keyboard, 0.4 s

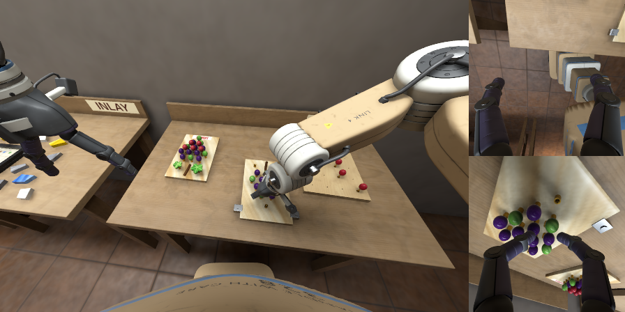R 103 483 272, -4 93 37, -87 15 -47, 32, tips 0 -26 146, 0 23 146. L -271 237 176, 0 100 0, 100 0 1, 126, tips 0 75 146, 0 -74 147. Base. Camera 557, 0 75 66, 100 0 0

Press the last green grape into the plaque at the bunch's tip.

R> d64 r13 w46 i2 e3 j1 x1 thumb 0 1 0
